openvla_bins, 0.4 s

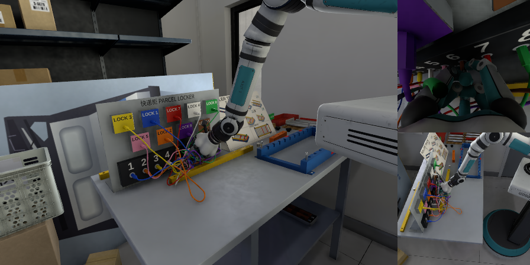R -33 101 879, -60 53 60, 58 81 -13, 26, tips 0 17 122, 11 1 144, -15 -21 74, 13 -14 97, -13 -1 146. Base. Camera 386, -7 -96 -27

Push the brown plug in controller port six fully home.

128 128 128 128 128 128 52 128 128 127 148 123 135 128 128 128 128 128 128 108 121 137 128 128 128
